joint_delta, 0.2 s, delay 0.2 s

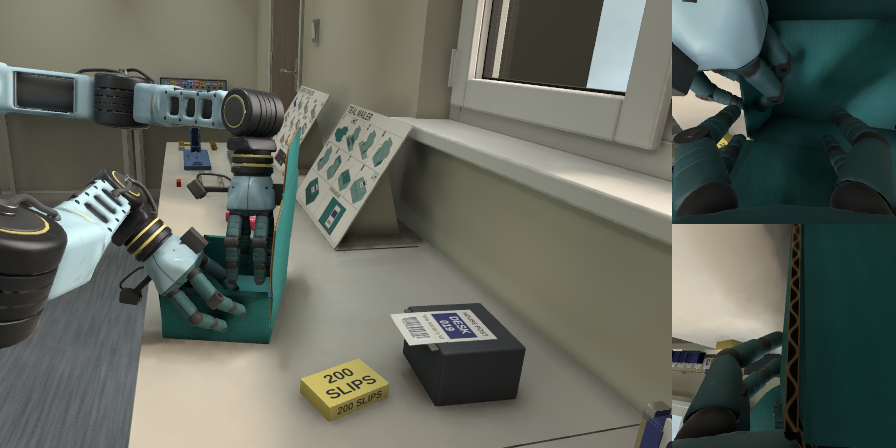R joints 70 30 -94 116 24 -97 8, 501 -96 43, 69 -21 -69, 23 97 -7, 10, tips 18 -6 128, 19 20 129, -19 13 130, -19 -9 129. L joints 85 4 -83 60 90 -84 -50, 536 -48 93, -3 -20 -98, 25 95 -20, 90, tips 19 53 131, 19 -53 131, -19 -52 131, -19 53 131. Torso joints 549. Base. Camera 455 -757 397, 27 91 -31, 96 -26 6

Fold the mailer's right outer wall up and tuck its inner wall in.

R496500499492503507500490t501516491i500472486m500466478r500530480 L497482498465503492474501t500501500i500500500m500500500r500500500 B500500500
